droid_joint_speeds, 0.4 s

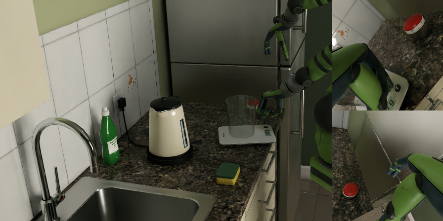R joints -39 31 -6 93 -49 43 61, 638 30 273, 0 0 -100, 100 0 0, 118, tips 15 -28 141, 23 110 144, 6 110 144. L joints -81 70 -68 134 -72 3 127, 512 172 48, 5 30 -95, -89 -42 -17, 0, tips 22 -48 91, 15 -42 144, 7 -34 81. Torso joints 532. Camera -968 1178 835, 86 -33 -37, -39 -92 -8

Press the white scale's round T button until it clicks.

[0.00, 0.00, 0.00, 0.00, 0.00, 0.00, 0.00, 0.00, 0.000, 0.000, 0.000, 0.000, 0.000, 0.000, 0.000, 0.000, 0.000, -0.16, -0.86, 0.08, -0.04, 0.47, 0.79, -0.91, 1.00, 0.000, 0.000, 0.000, 0.000, 0.000, 0.000, 0.000, 0.000, 0.000, -0.002]
